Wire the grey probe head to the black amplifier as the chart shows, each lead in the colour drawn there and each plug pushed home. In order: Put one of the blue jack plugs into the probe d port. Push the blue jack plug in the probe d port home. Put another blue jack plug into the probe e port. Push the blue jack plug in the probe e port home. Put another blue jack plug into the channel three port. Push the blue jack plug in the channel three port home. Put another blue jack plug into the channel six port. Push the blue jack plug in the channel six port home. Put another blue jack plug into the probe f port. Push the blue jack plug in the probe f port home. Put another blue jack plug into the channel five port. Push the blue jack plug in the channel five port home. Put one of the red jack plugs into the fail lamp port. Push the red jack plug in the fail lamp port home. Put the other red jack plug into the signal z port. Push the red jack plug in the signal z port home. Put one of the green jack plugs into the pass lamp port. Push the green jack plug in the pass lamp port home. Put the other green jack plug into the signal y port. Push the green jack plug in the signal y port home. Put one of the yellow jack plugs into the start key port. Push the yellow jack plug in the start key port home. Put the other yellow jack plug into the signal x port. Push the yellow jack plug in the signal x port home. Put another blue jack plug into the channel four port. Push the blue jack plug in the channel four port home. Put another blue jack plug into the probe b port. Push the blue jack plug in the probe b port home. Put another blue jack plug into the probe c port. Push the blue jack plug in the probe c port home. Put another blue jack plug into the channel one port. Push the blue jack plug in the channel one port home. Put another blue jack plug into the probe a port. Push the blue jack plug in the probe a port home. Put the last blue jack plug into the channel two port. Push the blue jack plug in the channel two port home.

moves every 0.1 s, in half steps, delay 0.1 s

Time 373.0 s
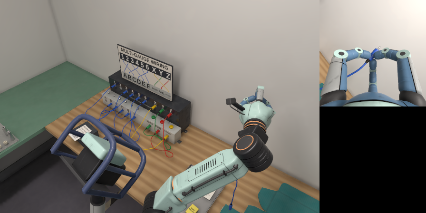C540 R578628418532503595583450474010t500486632i510505631m488507632e496687351

B499509500
B499511500
B498514500
B498516500
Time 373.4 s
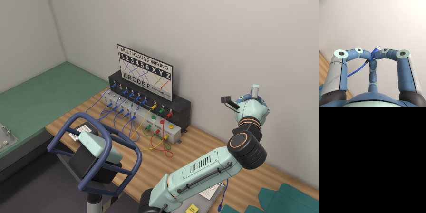C540 R574628420532503595583450474010t500486632i510505631m488507632e492687354

B498517500
B498518500
B497520500
B497522500
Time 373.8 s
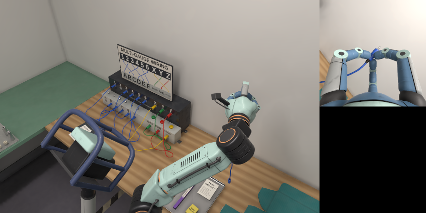C540 R567628424532503595583450474010t500486632i510505631m488508632e485687358

B497524500
B497525500
B496527500
B496529500
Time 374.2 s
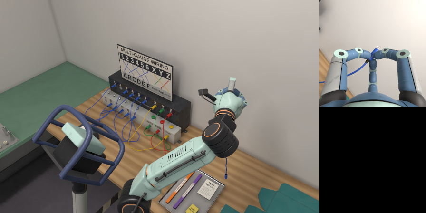C540 R557628430532503595583450474010t500486632i510505631m488508632e476687363

B496530500
B496531500
B496533500
B496534500
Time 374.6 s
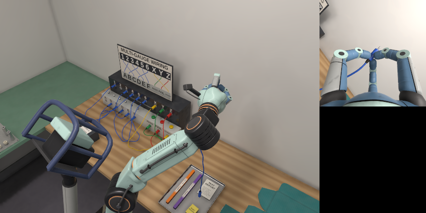C540 R545628437532503595583450474010t500486632i510505631m488508632e464687371

B496534500
B496535501
B495536501
B495537500
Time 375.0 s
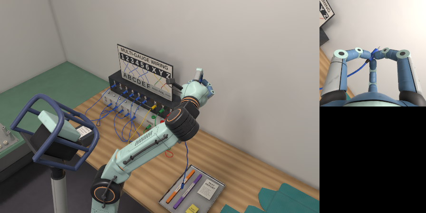C540 R532628446532503595583450474010t500486632i510505631m488508632e450687379

B495538500
B495539500
B495540500
B495539500
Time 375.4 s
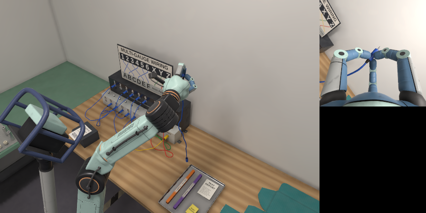C540 R517628455532503595583450474010t500486632i510505631m488508632e436687388

B495540500
B495541500
B495541500
B495540500
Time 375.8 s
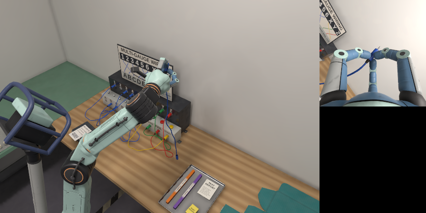C540 R502628464532503595583450474010t500486632i510505631m488508632e420687397

B495540500
B495540500
B495540500
B495540500
